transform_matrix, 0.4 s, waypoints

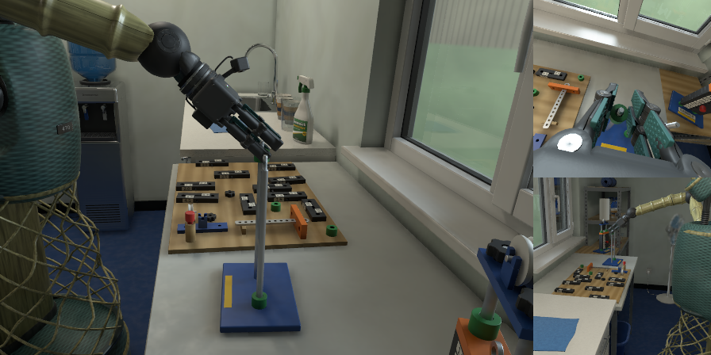R 892 -299 300, 70 25 -67, 33 -95 0, 26. Base. Camera 1065 -972 494, -23 91 -35, 97 26 4
matrix: 0.631 0.325 0.704 0.892 0.213 -0.946 0.246 -0.299 0.746 -0.005 -0.666 0.300; gripper: 0.026
base: 0.000 0.000 0.000

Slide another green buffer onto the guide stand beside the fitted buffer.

matrix: 0.628 0.325 0.707 0.892 0.218 -0.946 0.241 -0.299 0.747 0.003 -0.665 0.225; gripper: 0.016
